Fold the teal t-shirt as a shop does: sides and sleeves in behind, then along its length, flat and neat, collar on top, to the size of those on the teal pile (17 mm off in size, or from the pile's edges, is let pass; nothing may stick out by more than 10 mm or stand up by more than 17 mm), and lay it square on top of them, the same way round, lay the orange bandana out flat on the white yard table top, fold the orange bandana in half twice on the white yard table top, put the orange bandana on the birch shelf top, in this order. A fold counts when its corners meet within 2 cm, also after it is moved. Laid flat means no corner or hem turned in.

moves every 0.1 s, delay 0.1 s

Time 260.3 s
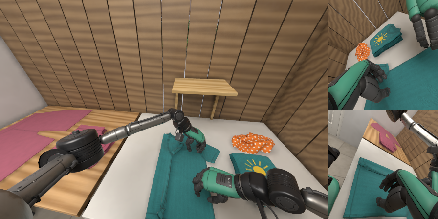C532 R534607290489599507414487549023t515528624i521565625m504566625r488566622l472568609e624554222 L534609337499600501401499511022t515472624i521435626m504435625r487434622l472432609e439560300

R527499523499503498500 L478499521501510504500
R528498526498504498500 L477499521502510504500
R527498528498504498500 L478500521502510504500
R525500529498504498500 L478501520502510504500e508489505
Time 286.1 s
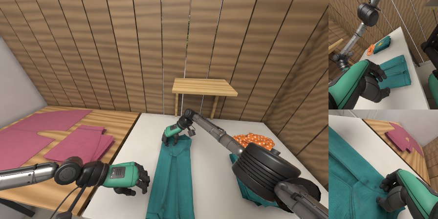C532 R507623358500600500400500499022t515528625i521566625m504565626r488566622l472568610e556560285 L475604291525597505405526482023t515472624i521434625m504434625r488434622l472432609e373532247

Rt500504500i500497500m500496500r500496500l500495500
R501501500t500505500i500496500m500495500r500495500l500494500
R502501500t500505500i500495500m500495500r500495500l500494500
Rt500505500i500495500m500494500r500495500l500494500
R502500500t500505500i500495500m500495500r500495500l500494500
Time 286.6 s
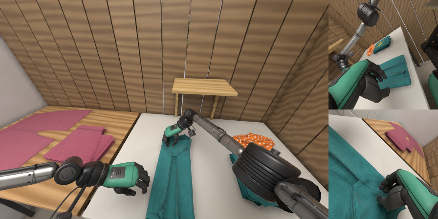C532 R508623358500600500400500499013t515533625i521562625m504560626r488561622l472562610e556560285 L475604291525597505405526482023t515472624i521434625m504434625r488434622l472432609e373532247

Rt500506500i500495500m500494500r500495500l500494500
R502501500t500506500i500495500m500494500r500495500l500494499
R502501500t500506500i500494500m500494500r500495500l500494499
Rt500507500i500494500m500494500r500494500l500494500
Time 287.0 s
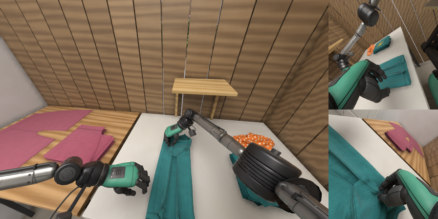C532 R508624358500600500400500499002t515538625i521556626m504554626r487555622l472554609e556560285 L475604291525597505405526482023t515472624i521434625m504434625r488434622l472432609e373532247

Rt500508499i500493499m500493499r500494500
R501501500t500508499i500492498r500495500
Rt501514495i499490497m500496498
Rt503531488i497481493m501492496
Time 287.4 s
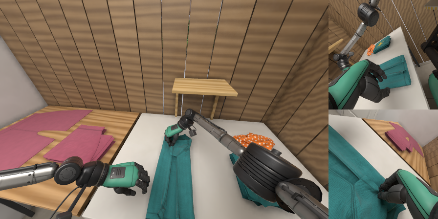C532 R508623359500600499400500499000t515540626i522554627m504548626r487548622l472549610e556560285 L475604291525597505405526482023t515472624i521434625m504434625r488434622l472432609e373532247

Rt505543477i496474488m501489494
Rt506542477i494474487
Rt505534479i493481490
Rt505533480i495479489m500489494
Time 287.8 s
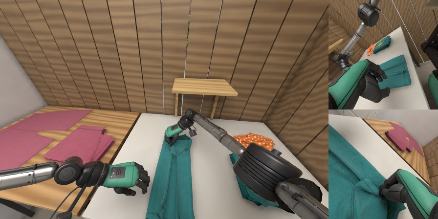C532 R509624358500600499400500499000t515553623i523549625m506547625r487547622l472549610e556560285 L475604291525597505405526482023t515472624i521434625m504434625r488434622l472432609e373532247

hold
R500498500500499499500
R499496500501499498500
R498493500501500496500
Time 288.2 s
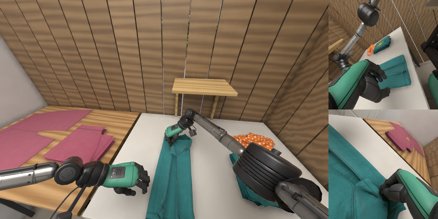C532 R509623358501600499400501498000t513555622i522549625m503545625r487547622l472549610e556560285 L475604291525597505405526482023t515472624i521434625m504434625r488434622l472432609e373532247

R497492500500501494500
R495493500500500493500
R492496500500500492500e489489504
R490499500500500492500e484488504
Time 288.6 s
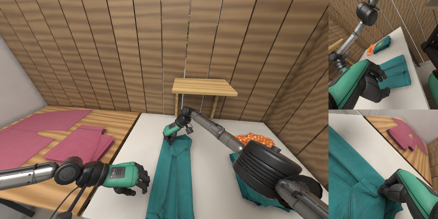C532 R507621358509600500400509498000t513555621i522549625m503545625r487547622l472549610e556558286 L475604291525597505405526482023t515472624i521434625m504434625r488434622l472432609e373532247

R488499501500500493500e478488503
R488500501500500494500e477491502
R490499501501500495500
R493499500501500496500t502489503i499501500m501505500r500504500l500504500
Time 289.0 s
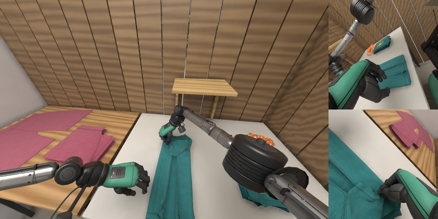C532 R503621359519598500402519499000t513555621i522549625m503545625r487547622l472549610e548553287 L475604291525597505405526482023t515472624i521434625m504434625r488434622l472432609e373532247

R497499500t502488504m501505501
Rt501488503i500501500
Rt500490502i500499500r500501500
Rt500491501i501499500
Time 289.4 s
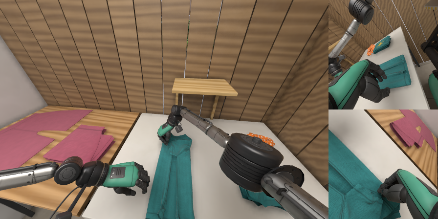C532 R502621359521598501402521499000t514554621i522551625m504548625r487551622l472553609e545553287 L475604291525597505405526482023t515472624i521434625m504434625r488434622l472432609e373532247

Rt499491501i501500500
Rt498491502i501501500m499503501
Rt498491502i501502501
Rt497493501
Ri502503501
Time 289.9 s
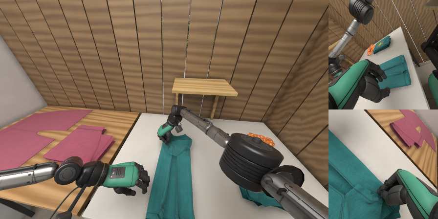C532 R502621359521598501402521499000t514551620i523548625m503547624r487551622l472553610e546553287 L475604291525597505405526482023t515472624i521434625m504434625r488434622l472432609e373532247

Rt497494501
Ri503503501m499503502
R502498500500500501500t496491502i502506502m499505502r500502500l500502500
R504497500t496483503i502513503m499512503r500509500l498508500
R507495500499500502500t496475503i502517504m499516503r500513500l500513500
R509494500499500503500t496478501i500511501m499514501r500510499
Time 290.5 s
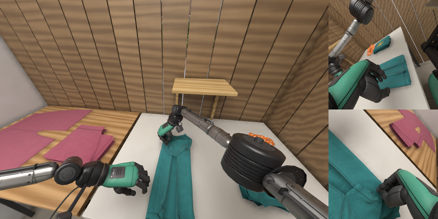C532 R503620359520598501402520499000t513546620i526554627m502551626r487554622l472555609e547553287 L475604291526597505405526482023t515472624i521434625m504434625r488434622l472432609e373532247

R511494501500501504500t500488500i499513501m501510499r500509500l500508500
R512495501500501505500t501496501i499508500r500505500l501505500
R513498500500501505500t502500501i499507499
R513502500500501505500t502501501i499507499
